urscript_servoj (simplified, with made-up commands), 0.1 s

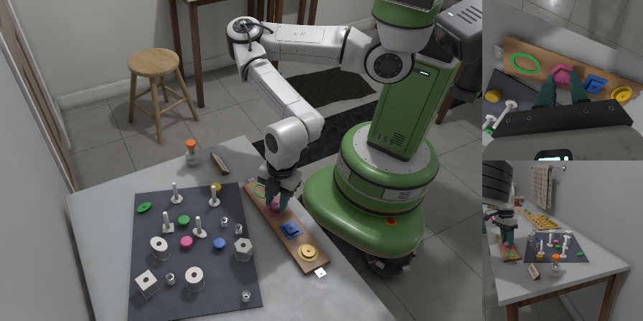R joints 72 89 -107 142 76 -81 64, 676 -67 43, 0 0 -100, -14 99 0, 29. Torso joints 285. Base. Camera 1213 256 802, -55 -46 -70, -64 77 1
servoj([1.2542, 1.5582, -1.8647, 2.4850, 1.3276, -1.4068, 1.1108])
rq_move(177)
set_torso([0.285])
set_base([0.000, 0.000, 0.0000])

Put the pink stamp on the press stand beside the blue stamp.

servoj([1.2523, 1.5392, -1.8958, 2.4724, 1.2918, -1.4009, 1.1041])
rq_move(192)
